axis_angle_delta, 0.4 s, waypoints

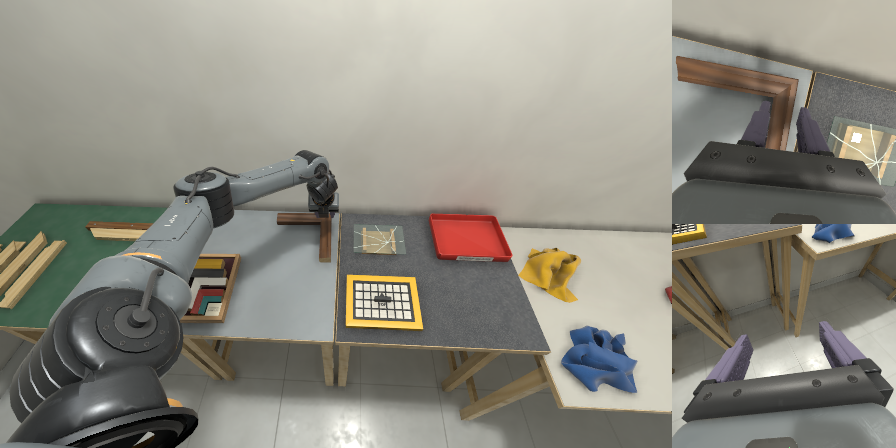R 382 -226 40, 68 52 -52, 67 -73 14, 94. L 477 704 94, 18 34 -92, 89 -46 0, 39. Base. Head 63 49. Camera 196 70 824, 30 59 -75, 89 -45 0

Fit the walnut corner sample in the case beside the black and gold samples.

right position: 0.0 0.0 0.0
left position: 0.1 -0.1 -5.6; rotation: -0.31 0.95 0.00 0.7; gripper: 5.8
base: 0.0 0.0 0.0
head: -0.1 0.0
